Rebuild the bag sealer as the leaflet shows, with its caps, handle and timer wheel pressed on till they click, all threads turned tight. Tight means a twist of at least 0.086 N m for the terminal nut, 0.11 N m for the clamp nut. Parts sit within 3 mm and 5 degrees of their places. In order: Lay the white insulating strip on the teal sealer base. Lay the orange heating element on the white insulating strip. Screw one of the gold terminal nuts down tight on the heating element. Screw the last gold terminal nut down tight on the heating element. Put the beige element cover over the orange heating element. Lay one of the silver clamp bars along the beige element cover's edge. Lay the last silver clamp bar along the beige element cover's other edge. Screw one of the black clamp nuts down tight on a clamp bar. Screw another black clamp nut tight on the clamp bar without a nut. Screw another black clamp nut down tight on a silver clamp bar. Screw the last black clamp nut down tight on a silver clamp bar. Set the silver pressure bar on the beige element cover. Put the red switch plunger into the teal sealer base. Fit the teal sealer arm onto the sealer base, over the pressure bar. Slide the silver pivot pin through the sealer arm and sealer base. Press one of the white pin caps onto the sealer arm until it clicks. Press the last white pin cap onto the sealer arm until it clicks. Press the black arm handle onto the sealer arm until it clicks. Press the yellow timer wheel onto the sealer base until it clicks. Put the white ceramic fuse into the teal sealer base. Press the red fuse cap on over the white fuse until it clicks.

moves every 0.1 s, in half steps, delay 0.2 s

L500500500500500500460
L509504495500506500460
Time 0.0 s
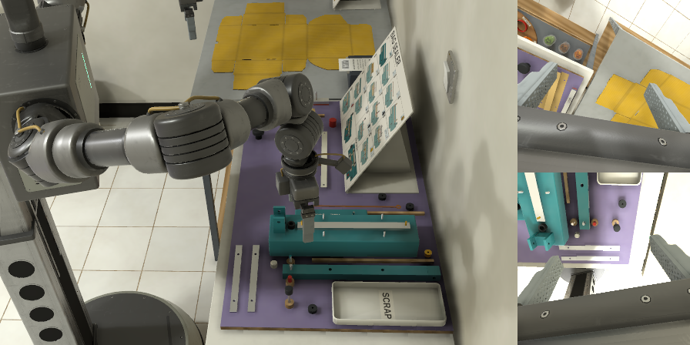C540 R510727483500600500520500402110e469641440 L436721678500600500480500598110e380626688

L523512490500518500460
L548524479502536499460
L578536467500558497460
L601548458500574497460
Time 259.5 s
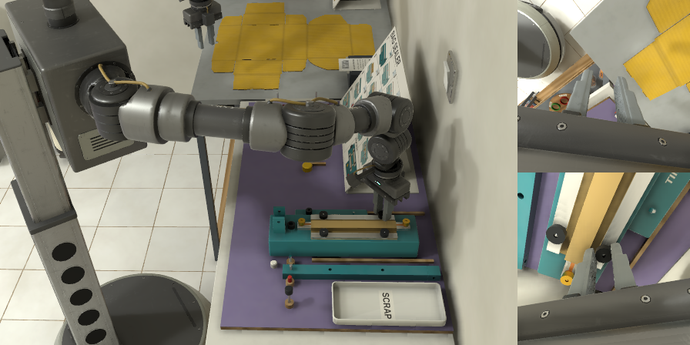C540 R559769525500600500452500588020e514678492 L444746698500600500581500558028e393641707

R502498499500626500500e497496500
R500498497500626500500e499496498
R500498497500626500500e499496498
R500498497500628500500e502500499
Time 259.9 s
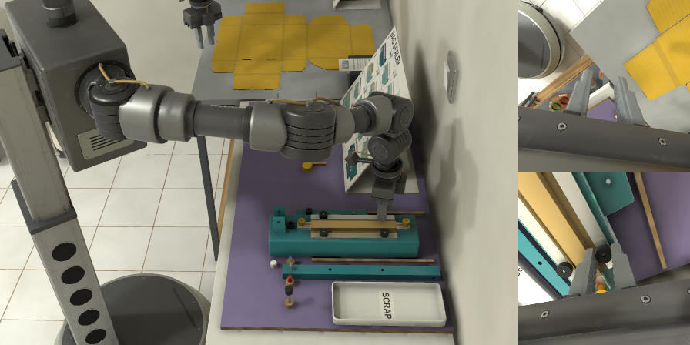C540 R559769525500600500538500592020e514678492 L444746698500600500581500558028e394641707

R500498497500626500500e502500499
R500498497500628500500e499498498
R500498497500626500500
R500498497500626500500e502500499
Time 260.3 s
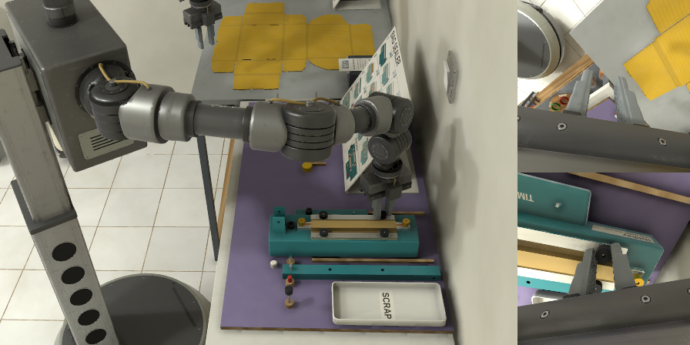C540 R559769525500600500596500528020e514678492 L444746698500600500581500558028e394641707

R500498497500626500500e500492500
R500498497500626500500e503494500
R499498498500626500500e502498499
R499498498500626500500e502500499
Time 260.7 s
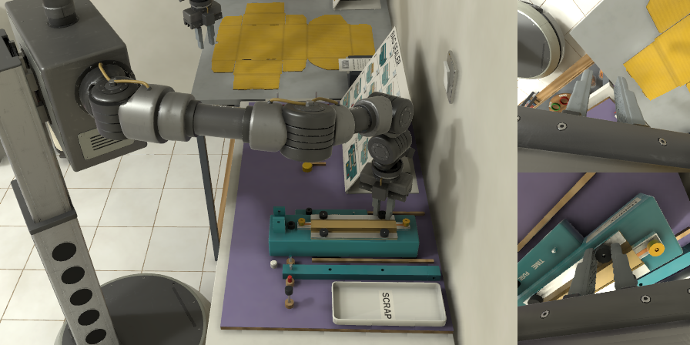C540 R560769525500600500581500442020e514678491 L444746698500600500581500558028e394641707

R499498498500628500500e500498500
R499498498501626502500
R499498498501618502500e499506498
R499498498501578502500
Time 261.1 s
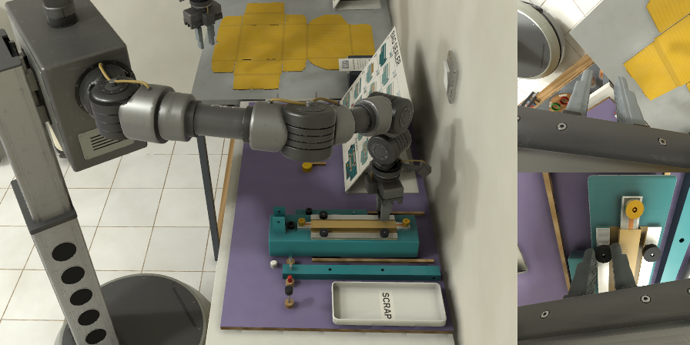C540 R560769525500600500506500400020e514678491 L444746698500600500581500558028e394641707

hold
hold
hold
R499498498500500500510
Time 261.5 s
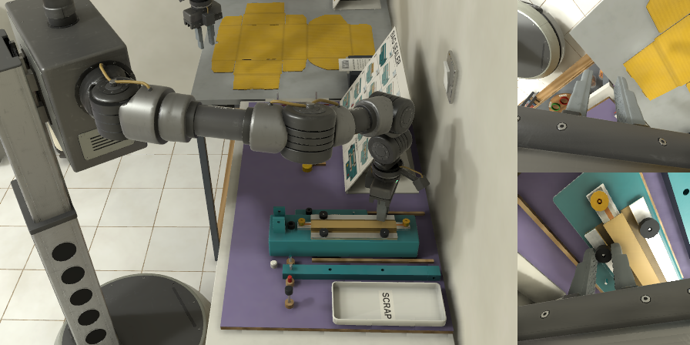C540 R560769525500600500461500408020e514679492 L444746698500600500581500558028e394641707

R499498498502500499506
hold
hold
R500500500500492500500
R498500501500450500500
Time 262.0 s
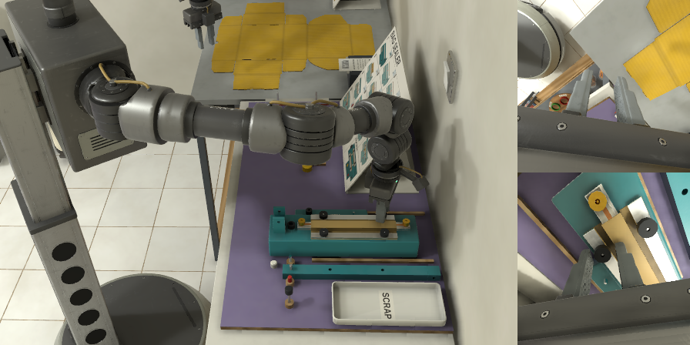C540 R559768525500600500461500408029e513679491 L444746698500600500581500558028e394641707

R498500501500406500500
R500500500500380500500
R500500500500376500500e504478507
R500500500500376500500
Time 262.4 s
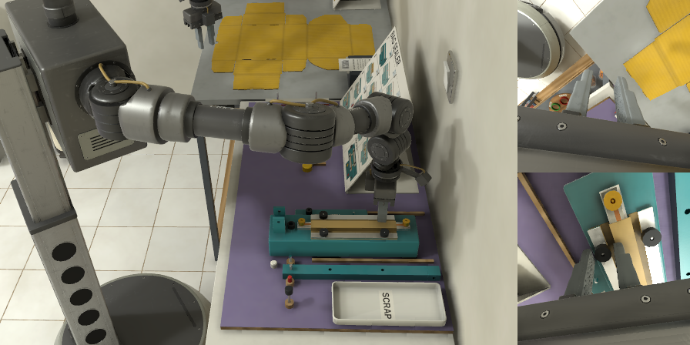C540 R559768525500600500493500400026e513678491 L444746698500600500581500558028e394641707

R500500500500376500500
R501500502500376500500
R501500502500378500500
R502500499499378498500
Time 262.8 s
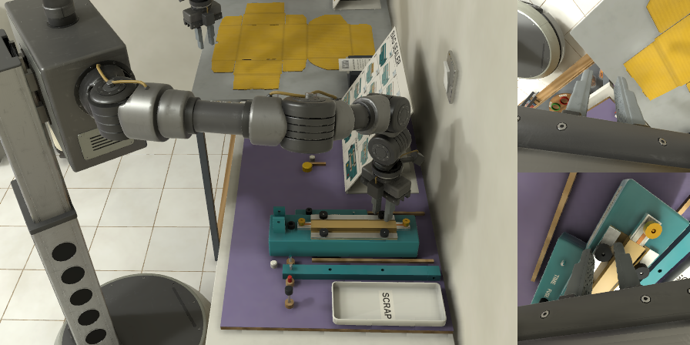C540 R559768525500600500573500432026e514674492 L444746698500600500581500558028e394641707

R500500500499376498500e500496503
R500498500500376500500e502502496
R499500498500376500500
R499500498500376500500e500500497
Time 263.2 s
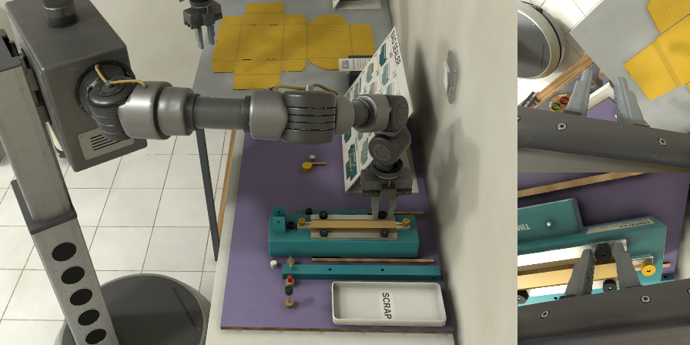C540 R560768525500600500599500512026e514671494 L444746698500600500581500558028e394641707

R500500500500376500500e500506497
R500500500500376500500
R500500500500376500500e500498503
R501500502500376500500e502502499
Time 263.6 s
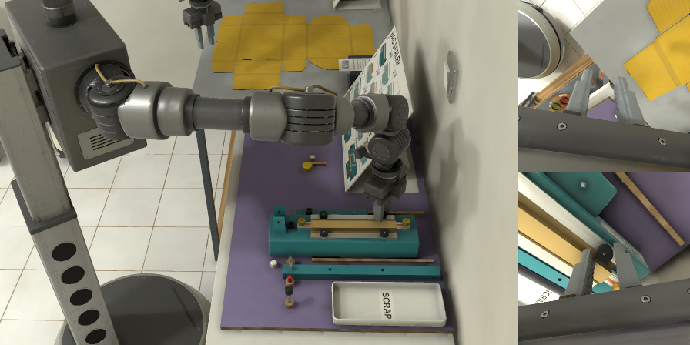C540 R559769525500600500553500585026e514672493 L444746698500600500581500558028e394641707

R500500500500376500500
R500500500502378499500e499500496
R500500500502376499500e499500496
R499500498500376500500e499506498
